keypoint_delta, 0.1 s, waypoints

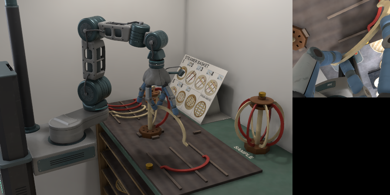R 33 514 1305, -1 100 0, -69 0 -72, 2, tips 0 -12 157, 98 0 156, 0 9 157, -97 0 156. Base. Camera 753, -1 35 94, 100 2 0

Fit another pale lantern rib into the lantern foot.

R525464557493501498505501500t500506497m500491495r500500500 B500500500
